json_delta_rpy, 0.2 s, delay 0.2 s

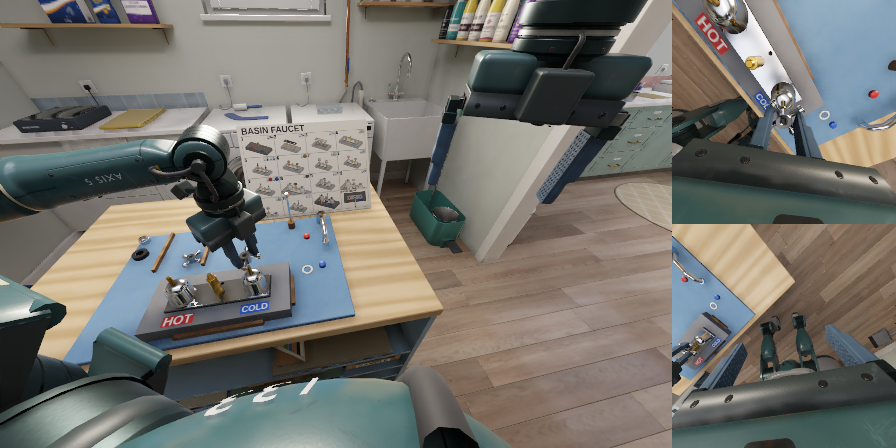R 387 -66 358, 0 0 -100, 0 -100 0, 110. L 325 293 158, 0 0 -100, 96 -27 0, 28. Base. Camera 109 28 493, 71 25 -66, 33 -94 0

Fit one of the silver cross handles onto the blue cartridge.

{"left": {"grip": 0.18}}
